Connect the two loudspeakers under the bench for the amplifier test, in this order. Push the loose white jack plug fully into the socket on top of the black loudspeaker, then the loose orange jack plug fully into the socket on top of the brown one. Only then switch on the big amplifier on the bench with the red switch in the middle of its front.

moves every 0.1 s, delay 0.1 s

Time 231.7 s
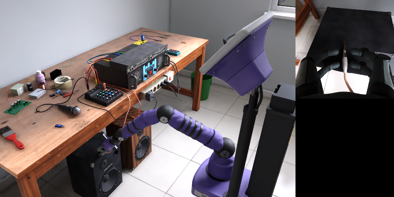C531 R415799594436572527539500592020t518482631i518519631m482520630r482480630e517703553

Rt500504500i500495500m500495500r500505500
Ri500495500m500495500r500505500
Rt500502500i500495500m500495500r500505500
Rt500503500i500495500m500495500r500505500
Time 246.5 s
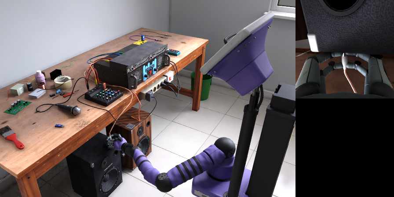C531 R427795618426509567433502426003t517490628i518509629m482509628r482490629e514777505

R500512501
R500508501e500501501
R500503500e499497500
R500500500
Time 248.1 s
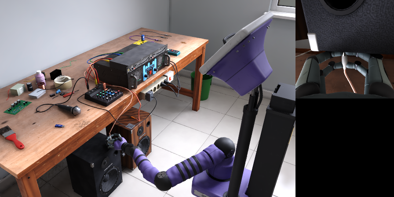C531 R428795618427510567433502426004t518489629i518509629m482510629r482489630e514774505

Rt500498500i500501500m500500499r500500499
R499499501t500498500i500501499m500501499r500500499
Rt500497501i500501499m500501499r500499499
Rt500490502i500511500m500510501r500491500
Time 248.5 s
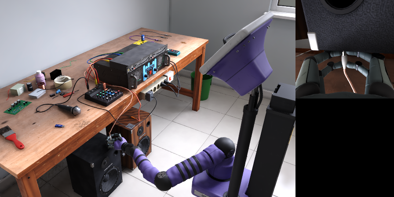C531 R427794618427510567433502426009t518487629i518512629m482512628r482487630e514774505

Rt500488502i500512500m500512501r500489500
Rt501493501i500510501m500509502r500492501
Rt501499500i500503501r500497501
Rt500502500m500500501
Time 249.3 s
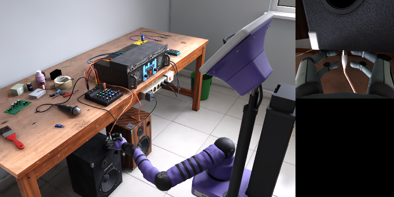C531 R429794617427510567433502426027t518479631i518522631m482521631r482478631e514773503

R514497487498500499500
R520495483497500498500
R525493478496500497500
R530491474496500496500
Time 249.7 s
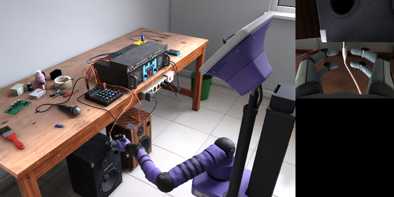C531 R437792610427515566433501426027t518479631i518522631m482521631r482478631e516765494

R534490471495500495500
R535490470494501495500
R535490471494501494500
R534490472495500494500e521462476
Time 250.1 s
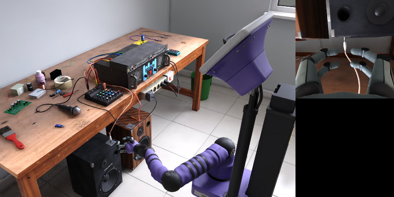C531 R453788597429526565433500426027t518479631i518522631m482521631r482478631e524747481

R531490475496500495500
R523493481496500496500
R515495488
R508497494499500498500
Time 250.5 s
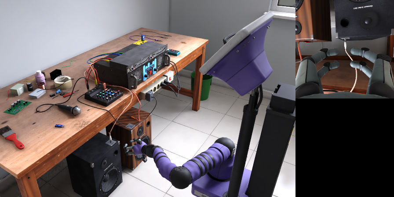C531 R463786588430533563433500426027t518479631i518522631m482521631r482478631e531735474

R503498498
hold
hold
hold
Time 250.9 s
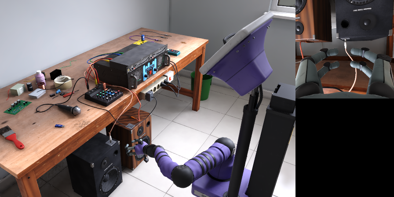C531 R464785587430534563433500426027t518479631i518522631m482521631r482478631e532734474

R501500502500501501500
R502499506499503502500
R505498512498505502500
R507498519498508504500e492493509
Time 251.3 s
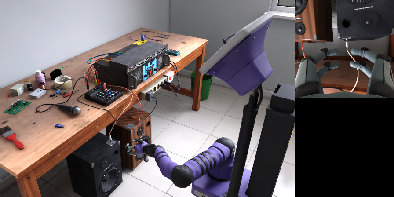C531 R465785590432534565430498429027t518479631i518522631m482521631r482478631e531733475

R511498526497510505500e488492515
R515498531496513506500e487491517
R520498536495516507500e486490520
R525499540494518508500e484489525
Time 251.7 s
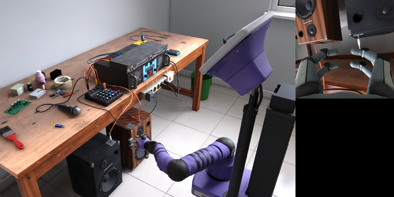C531 R472784604443532576418487444027t518479631i518522631m482521631r482478631e525730482

R531500544494521510500e483486529
R537503546493524511500e483483532
R542506546491526512500e483483537
R547508544490527513500e485482540
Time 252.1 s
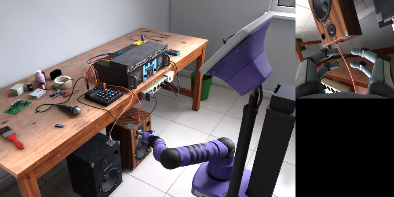C531 R489785624467534588408468478027t518479631i518522631m482521631r482478631e518723497

R552511541489529513500e487481543
R556515537487531515500e489480546
R557518531486532517500e492480548
R557521525486533518500e496479552
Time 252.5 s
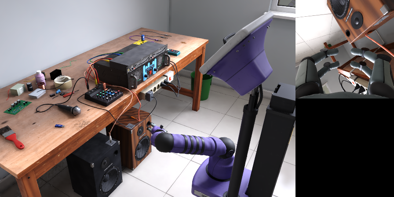C531 R514792640499547588419447527027t518479631i518522631m482521631r482478631e513714518

R553523519485533520500e501477554
R547524513484533523500e506476555
R541524509484533525500e510477555
R531523506484532527500e514479554
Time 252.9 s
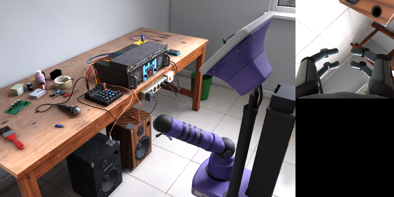C531 R536804646520570569466439571027t518479631i518522631m482521631r482478631e515704542

R519521503484530530500e520477553
R507518500484527532500e525477550
R495514499484524533500e529478547
R482509498485518533500e531480543
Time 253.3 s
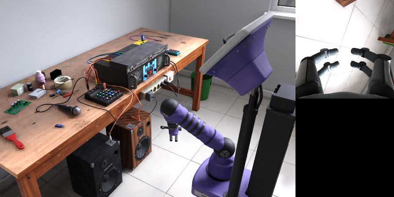C531 R539813646505590543526457587027t518479631i518522631m482521631r482478631e526694564

R473505498487513533500e532483540
R471501499490507532500e532487538
R473499500493503529500e531492536
R479499499496500525500e529497534
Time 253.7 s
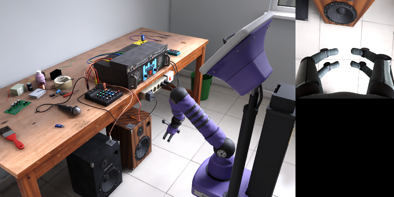C531 R526814645466589531550490586027t518479631i518522631m482521631r482478631e539688580

R486501500498499521500e527501533
R492502501500499518500e526504533
R497501502502499516500e526506531
R500499504503500514500e526506528
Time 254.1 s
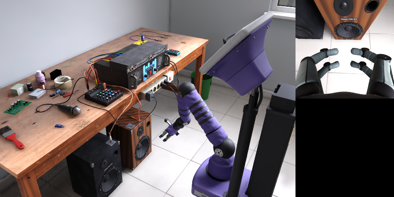C531 R521813646442576530551504586027t518479631i518522631m482521631r482478631e551689594

R501497507504501513500e527506526
R502494509506502512500e527506523
R505492511507503511500e526506520
R506491512507504510500e525505517
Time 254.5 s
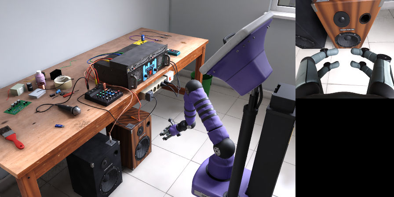C531 R521810650431561539552506585027t518479631i518522631m482521631r482478631e562692604

R507490512507505509500e523504515
R507489512507505507500e522504512
R507490511507504506500e520503510
R507491510506504505500e517503508
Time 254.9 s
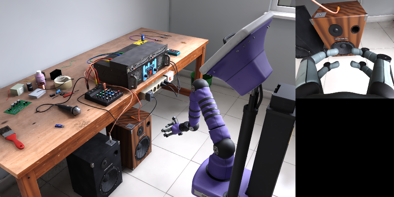C531 R524806656428548550558503582027t518479631i518522631m482521631r482478631e572693609

R507492509505504504500e515502507
R506493507504503503500e512502505
R505495505503502502500e509502504
R504497503502502501500e505501502
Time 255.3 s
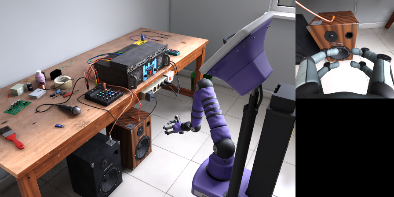C531 R527802659428542556562500579027t518479631i518522631m482521631r482478631e578694612

R502498502501501501500e503501501
hold
hold
hold
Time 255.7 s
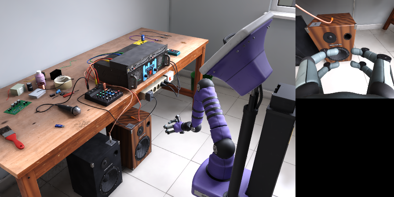C531 R528802660429541557562500578027t518479631i518522631m482521631r482478631e578694612

R490488505499500499500
R480476511499500498500
R476470513498500497500
R477471513498500497500
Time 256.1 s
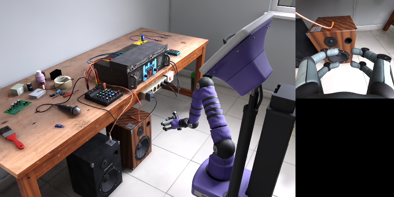C531 R521794664430544556562500578027t518479631i518522631m482521631r482478631e576687605

R479472512498500498500
R481476510498500498500
R487484507
R493492503
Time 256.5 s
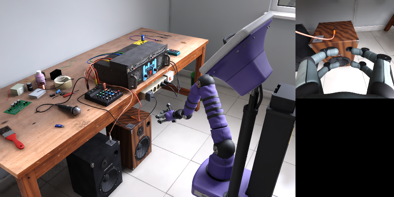C531 R513784668431547555562500578027t518479631i518522631m482521631r482478631e575681599

hold
hold
hold
R501500501
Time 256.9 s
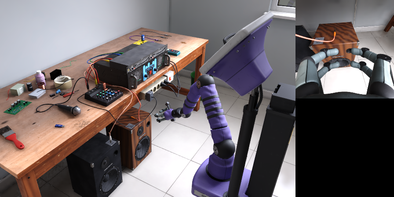C531 R512783668431547555562500578027t518479631i518522631m482521631r482478631e575681598

R498500502e502501503
R483503510500499500500e496508508
R467506519e487516512
R460507522500498500500
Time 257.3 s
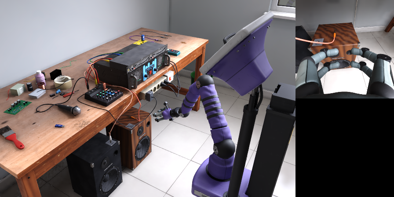C531 R505785673430547554561500579027t518479631i518522631m482521631r482478631e572685602

R460506523501498500500
R460506523501498500500
R460506522500498501500
R460506521500498500500e486526514
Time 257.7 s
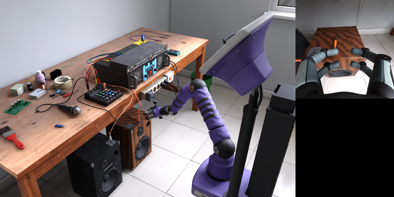C531 R487788683428546552559500581027t518479631i518522631m482521631r482478631e565695608

R459507519e485527513
R458507514499499499500e483527510
R460507509498499498500
R469506504498500497500
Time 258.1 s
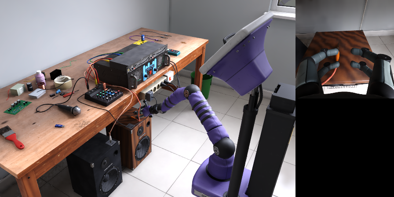C531 R469791690428549550557500582027t518479631i518522631m482521631r482478631e558707612

R477505499499500498500
R486502499499500499500
R492501499
R497499500500500499500
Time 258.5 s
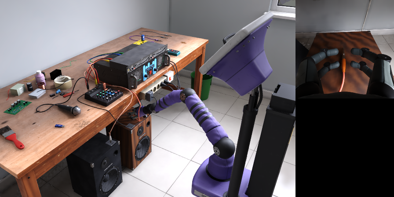C531 R462793689430551549557500582027t518479631i518522631m482521631r482478631e554711612

hold
hold
R501500500
R500501500
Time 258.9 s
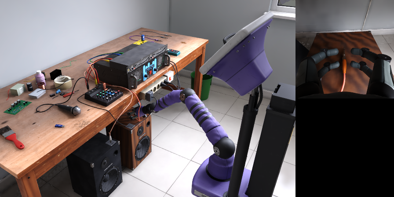C531 R461793689430552549557500582027t518479631i518522631m482521631r482478631e554711612

R498506500498500497500
R497512500496500494500
R499513500496501495500
R499509499
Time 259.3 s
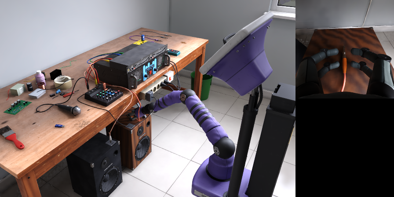C531 R461797689434558547558500582027t518479631i518522631m482521631r482478631e555714615

R499505500
hold
R500501500
Rm500501501
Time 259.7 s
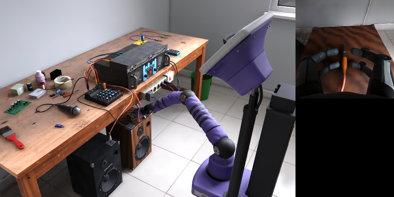C531 R461798689434558547558500582027t518479631i518522631m482521630r482479630e554715615

Rt500502500i500497500m500498501r500502501
Rt500504500i500495500m500496500r500504500
Rt500505500i500495500m500495500r500505500
Ri500495500m500495500r500505500
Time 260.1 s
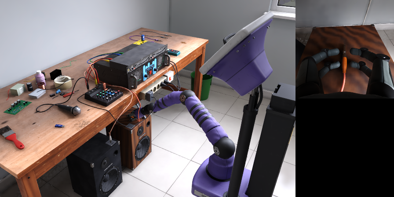C531 R461798689434558547558500582019t518482631i518518631m482518630r482481630e554715615

Rt500503500i500495500m500495500r500505500
Rt500503500i500495500m500495500r500505500
Rt500503500i500495500m500495500r500505500
Rt500503500i500495500m500495500r500505500
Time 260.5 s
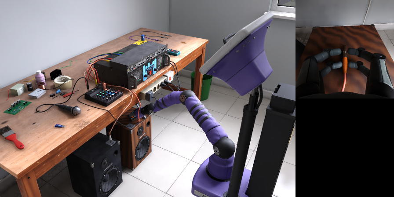C531 R460798689434558547558500582010t518486631i518512631m482513630r482486630e554715615

Rt500504500i500495500m500501500r500499500
Rt500504500i500495500m500501500r500499500
Rt500504500i500495500
Rt500504500i500496500
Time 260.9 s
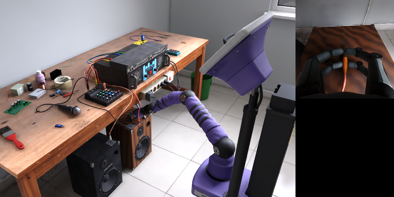C531 R460798689434558547558500582000t518491631i518507631m482514630r482486630e554715615

Rt500504500
Rt500504499
Rt500501498i500496497m500497498r500503498
Ri500496497
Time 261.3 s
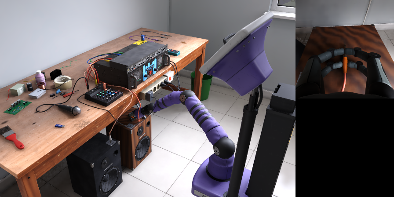C531 R460798689434558547558500582000t518493631i518506631m482514630r482486630e554715615

Rt500501498i500495497m500496498r500504498
Rm500496499r500504499
hold
hold
